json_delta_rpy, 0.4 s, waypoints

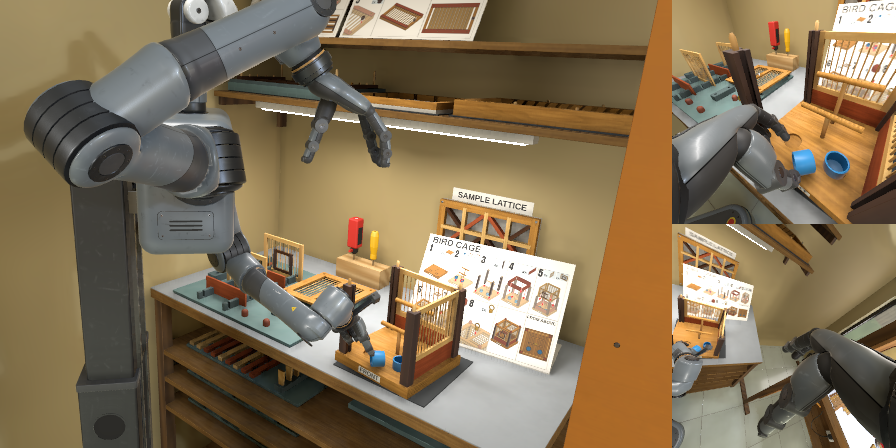R 301 -241 1441, 0 0 -100, 100 0 0, 96, tips 17 -13 122, 29 106 123, 6 107 125, -18 107 121. L 458 54 922, 53 -2 -85, 3 -100 4, 29, tips 16 -15 123, 26 -78 125, 6 -44 75, -13 -41 66. Camera 94 -1092 1588, 22 93 -29, 98 -21 6

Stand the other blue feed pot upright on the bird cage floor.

{"right": {"position": {"x": 0.0, "y": 0.2, "z": 0.0}, "thumb": {"thumb_x": 0.0, "thumb_y": 0.1, "thumb_z": 0.0}, "index": {"index_x": 0.0, "index_y": -0.1, "index_z": 0.0}, "middle": {"middle_x": 0.0, "middle_y": -0.1, "middle_z": 0.0}, "ring": {"ring_x": 0.0, "ring_y": -0.1, "ring_z": 0.0}}, "left": {"position": {"x": 17.7, "y": -1.0, "z": -36.8}, "rotation": {"roll": 0.3, "pitch": -0.3, "yaw": 0.9}, "thumb": {"thumb_x": 0.0, "thumb_y": -0.3, "thumb_z": 0.0}, "index": {"index_x": -0.2, "index_y": -0.3, "index_z": 0.0}, "middle": {"middle_x": 0.0, "middle_y": -0.1, "middle_z": -0.7}, "ring": {"ring_x": -0.2, "ring_y": 0.0, "ring_z": 0.1}}}
